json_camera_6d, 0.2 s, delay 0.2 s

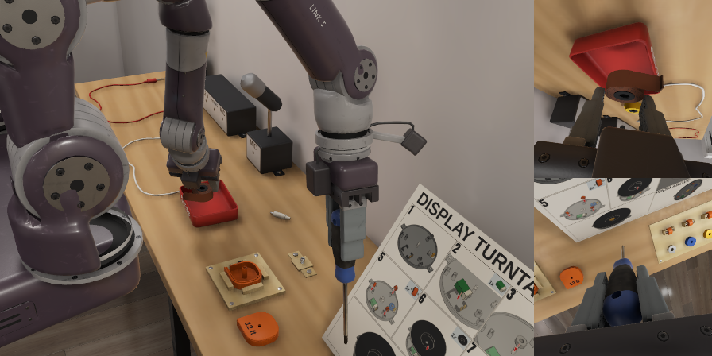R 102 85 766, 6 94 35, 27 32 -91, 33. L -134 9 1218, 6 39 92, -99 -10 10, 44. Base. Camera 1589, 1 -85 -52
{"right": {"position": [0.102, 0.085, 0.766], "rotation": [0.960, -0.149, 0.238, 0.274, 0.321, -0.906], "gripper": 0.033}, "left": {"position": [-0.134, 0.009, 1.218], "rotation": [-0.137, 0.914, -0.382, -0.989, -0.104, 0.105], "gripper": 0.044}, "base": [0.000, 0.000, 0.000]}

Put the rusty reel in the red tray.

{"right": {"position": [0.102, 0.084, 0.767], "rotation": [0.960, -0.148, 0.238, 0.275, 0.321, -0.906], "gripper": 0.001}, "left": {"position": [-0.121, 0.017, 1.262], "rotation": [-0.137, 0.914, -0.382, -0.989, -0.104, 0.105], "gripper": 0.040}, "base": [0.000, 0.000, 0.000]}
